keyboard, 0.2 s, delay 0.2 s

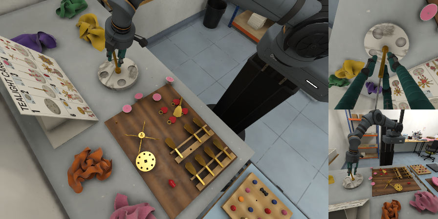R -163 591 540, -25 96 15, 56 27 -79, 38. Base. Camera 700, 7 89 45, 100 -8 0

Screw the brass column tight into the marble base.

> f13 i3 q8
